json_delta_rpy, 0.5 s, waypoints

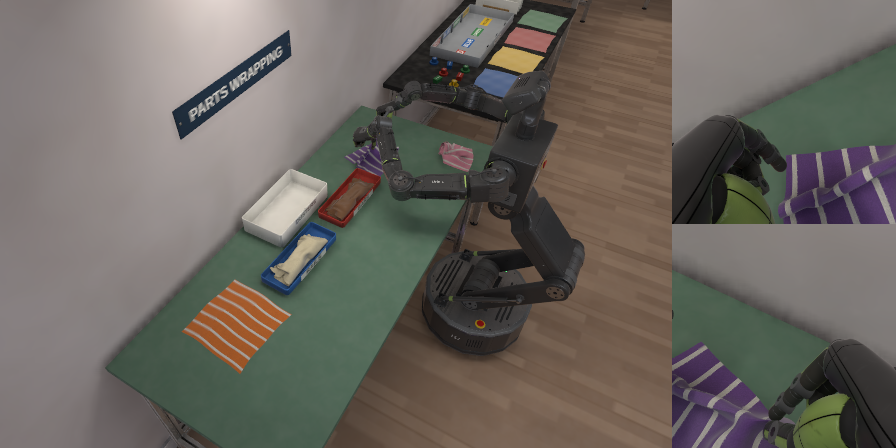R 637 -87 115, 0 29 -96, 100 2 0, 0, tips 16 37 125, 18 52 126, 6 45 63, -10 43 57, -22 42 52. L 637 57 114, 0 -29 -96, -100 -2 0, 34, tips 14 -13 124, 15 -80 125, 7 -44 74, -10 -40 66, -21 -39 59. Base. Camera -159 1555 1407, 37 -58 -73, -85 -53 -1

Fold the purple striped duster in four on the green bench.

{"right": {"position": {"x": 5.2, "y": -0.6, "z": -29.2}, "thumb": {"thumb_x": 0.2, "thumb_y": 11.8, "thumb_z": -3.8}, "index": {"index_x": 1.1, "index_y": -11.5, "index_z": -4.5}, "middle": {"middle_x": 0.0, "middle_y": 0.0, "middle_z": 0.1}, "ring": {"ring_x": -0.1, "ring_y": 0.0, "ring_z": -0.1}, "little": {"little_x": 0.8, "little_y": -0.5, "little_z": -0.2}}, "left": {"position": {"x": -23.5, "y": 7.3, "z": -14.2}, "rotation": {"roll": 1.9, "pitch": 0.0, "yaw": 0.1}, "grip": 0.12, "thumb": {"thumb_x": 1.0, "thumb_y": -16.0, "thumb_z": 0.1}, "index": {"index_x": 1.0, "index_y": 18.4, "index_z": 0.1}, "middle": {"middle_x": 0.0, "middle_y": 0.0, "middle_z": 0.1}, "ring": {"ring_x": -0.1, "ring_y": -0.1, "ring_z": 0.0}, "little": {"little_x": -0.6, "little_y": -0.8, "little_z": -0.5}}, "base": {"forward": 0.0, "left": 0.1, "turn_left": 0.0}}
